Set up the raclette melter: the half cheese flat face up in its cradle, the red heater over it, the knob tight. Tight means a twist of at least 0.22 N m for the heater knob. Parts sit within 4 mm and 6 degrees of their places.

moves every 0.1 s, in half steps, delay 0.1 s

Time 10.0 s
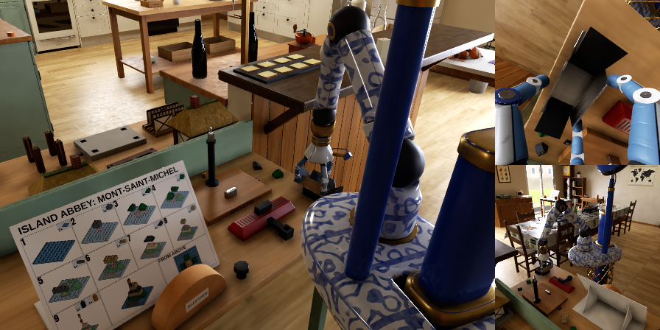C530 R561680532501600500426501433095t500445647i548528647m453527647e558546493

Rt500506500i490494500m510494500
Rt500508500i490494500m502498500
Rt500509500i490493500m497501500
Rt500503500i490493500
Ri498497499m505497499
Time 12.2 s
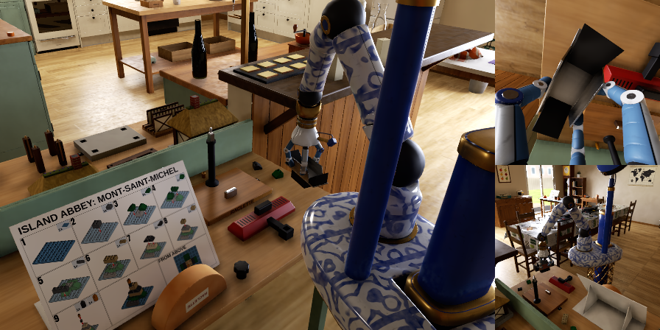C530 R545663531500600500408500462063t500450647i528518646m470519646e551539480

R397476492500564500500
R395482492501564498500
R396486494502564501500e438528468
R396488494502564501500
R397492492502564501500
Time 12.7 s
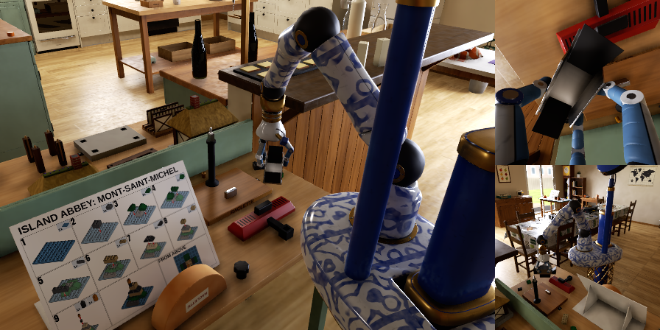C530 R518658530500600500402500520063t500450647i528518646m470519646e536543470

R397496492500564500500
R397504492500564500500
R404512493501560503500
R424522495501546503500
R450528497500528500500
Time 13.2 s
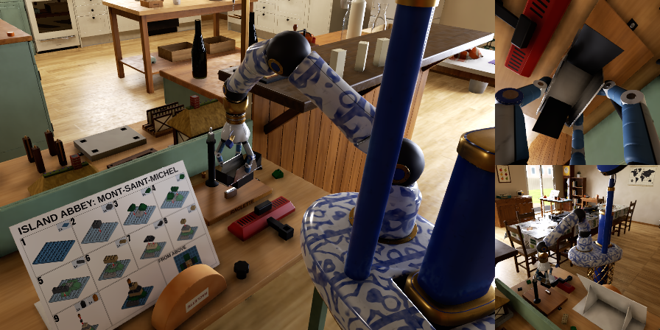C530 R491660528500600500428500569063t500450647i528518646m470519646e521555465

R475518498500514500500
R491504501
Ri497489498m500490499
hold
hold
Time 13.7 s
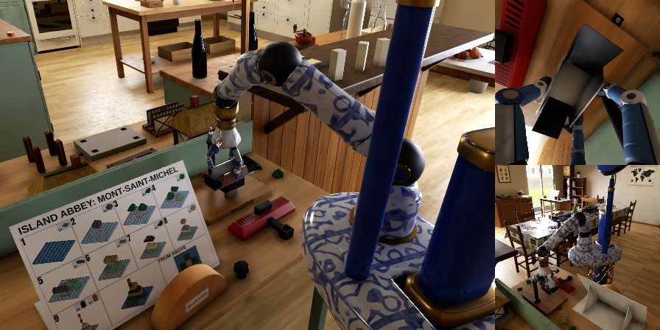C530 R486664528500600501434500576064t500450647i528518646m470519646e517560465

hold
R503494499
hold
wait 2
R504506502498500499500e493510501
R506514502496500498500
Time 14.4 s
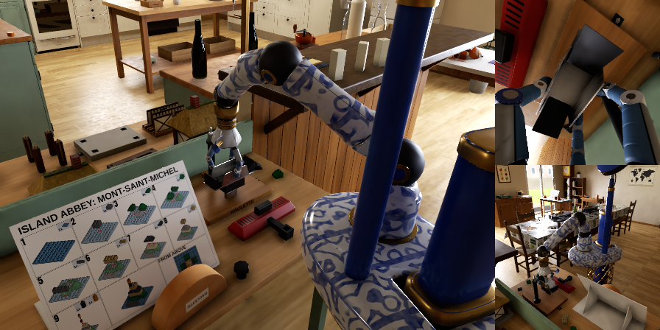C530 R486664528500600501434500575064t500450647i528518646m470518646e517560465

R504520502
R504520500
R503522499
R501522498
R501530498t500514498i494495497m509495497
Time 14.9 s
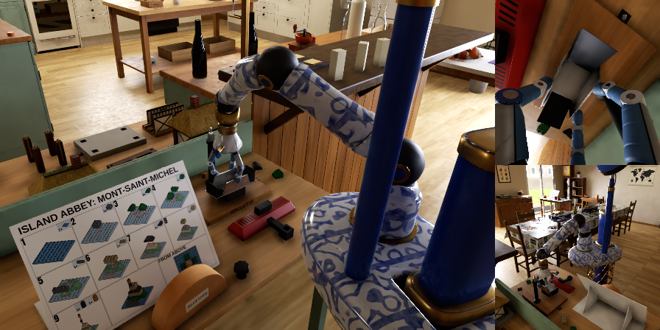C530 R487669528501600499434501575062t500451647i527517646m469518646e515563466

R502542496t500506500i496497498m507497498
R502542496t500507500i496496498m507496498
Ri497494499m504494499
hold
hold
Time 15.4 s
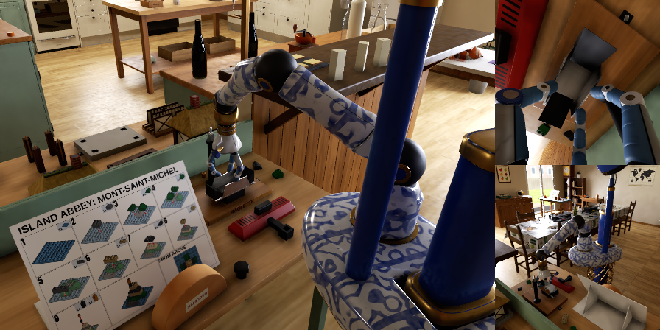C530 R487669528503600497434504575052t500459643i523519644m477520644e515565468

R501518498t500507501i497494499m503495499
R501496498t500502502i503498501m497498501
R500478500t500494503i515505503m486504503
R501466498t500488502i523510503m478509503
R501472498t500487501i522509502m479508502
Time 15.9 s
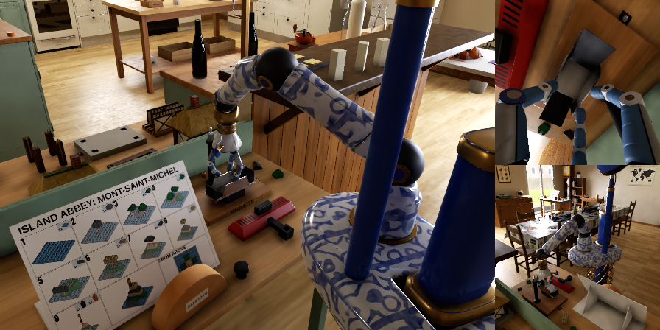C530 R487668528502600498434503575054t500458646i525519645m474519645e516563467

R500488500t500492500i514505500m486505500
hold
hold
hold
hold
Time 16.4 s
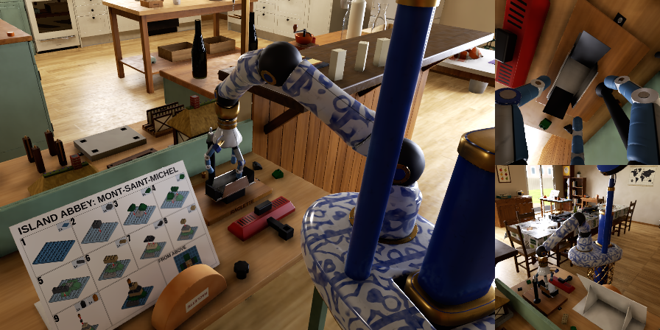C530 R487664528501600499434501575092t500446647i547527647m453527647e517561466

R500502500
R498502499
hold
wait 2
R500472494497500501500t500494500i505503500m495503500
R499444480495498507500t500489500i510505500m490505500e519466484
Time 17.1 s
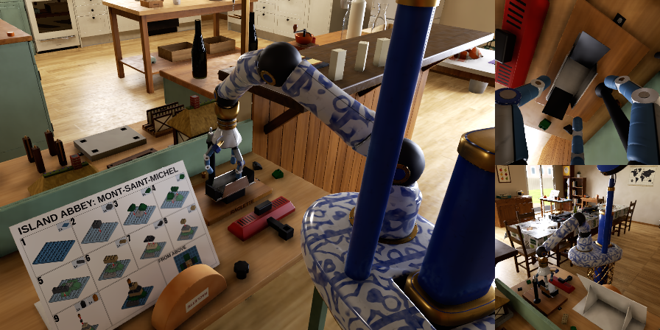C530 R486664528501600499434501575092t500446647i547527647m453527647e517561466

R499430454488498514500t500487500i514508500m486508500e534446480
R500432431478498521500t500488500e550436484
R500442416471496527500t500493500e558436491
R499452409468496530500
R498460404466496529500
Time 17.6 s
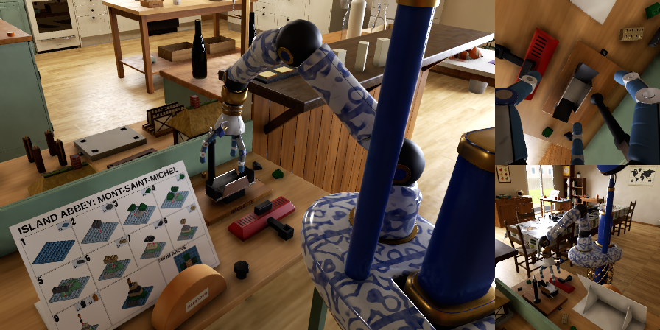C530 R486648514486598485433502574124t500430647i561535647m439535647e527547461

R497464402466496531500
R496470399467498532500
R497476397467498532500
R495484396467496532500e527484498
R495490396467496534500e513492501
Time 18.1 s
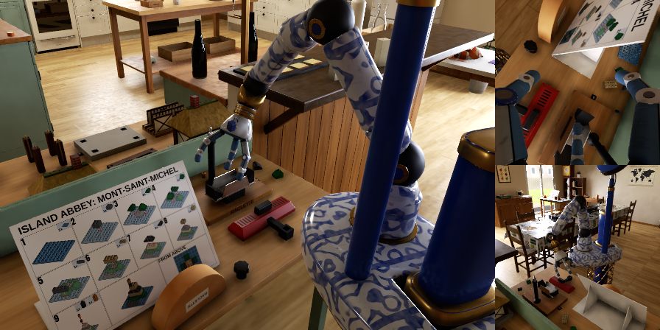C530 R484639487460582459430502571125t500430647i561535647m439535647e541536460

R494496394468498535500
R494504394469498533500
R491514390475498524500
R489524390482498517500
R487536391492498510500
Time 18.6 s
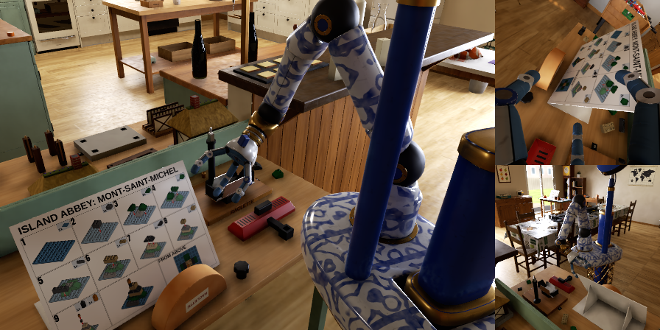C530 R481639458442555440428500569125t500430647i561535647m439535647e542536461

R487552400497500503500e455524477
R486570412e437540480
R487582427
R487582452
R490570472
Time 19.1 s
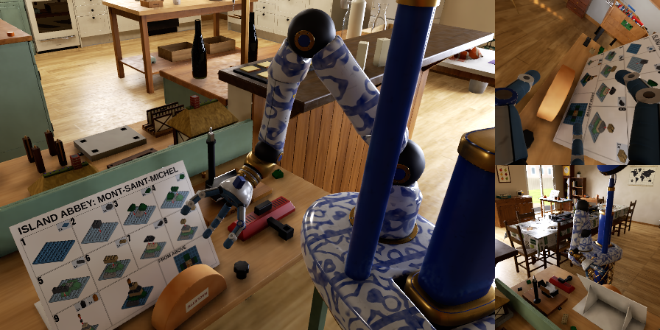C530 R477653433440550437428500569125t500430647i561535647m439535647e529544457

R496540488
hold
R502500501
hold
R498504499t500505500i498499500m502499500
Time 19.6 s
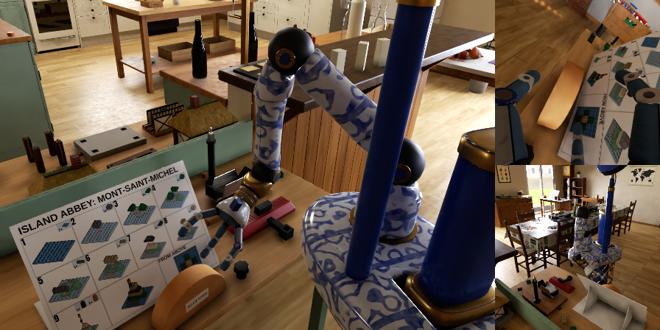C530 R476663430440550437427500569125t500430647i561535647m439535647e521552458

R493518491t500510500i493496500m507496500
R486536481t500513500i490494500m510494500
R483544478500498500500t500509500i490494500m510494500
R486542477t500505500i490494500m510494500
R484534481t500503500i490494500m510494500
